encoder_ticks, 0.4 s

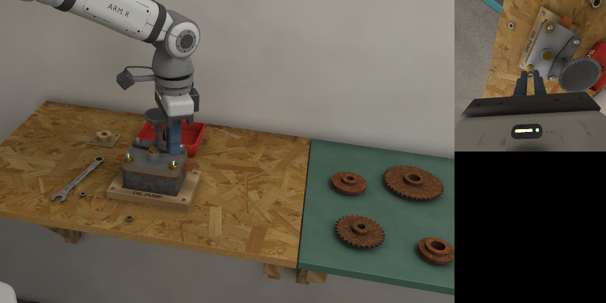R joints 33 15 105 0 60 -161, 460 -259 128, -1 0 -100, 78 62 -1, 12. Torso joints 358. Camera -359 -632 685, 81 26 -53, 34 -94 6
2421,2217,3247,2045,2732,214,12,358

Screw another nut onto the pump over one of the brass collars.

2420,2231,3270,2045,2695,215,10,358
